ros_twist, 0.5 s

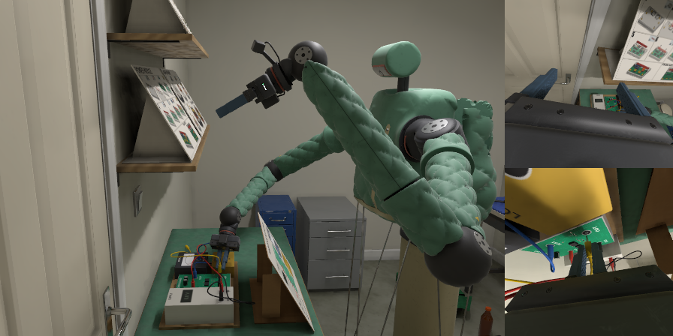R 706 -130 87, 33 63 -70, -89 45 -1, 12. L 767 339 723, 78 -37 -50, -40 -91 4, 110. Base. Camera 957 1260 793, -25 -94 -22, -97 26 0

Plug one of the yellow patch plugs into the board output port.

right_twist: {linear: {x: 0.000, y: 0.001, z: -0.022}, angular: {x: 0.01, y: 0.00, z: 0.00}}
right_gripper: {position: 0.000}
left_twist: {linear: {x: 0.000, y: 0.001, z: 0.000}, angular: {x: 0.00, y: 0.00, z: 0.00}}
left_gripper: {position: 0.110}
cmd_vel: {linear: {x: 0.000, y: 0.000}, angular: {z: 0.000}}
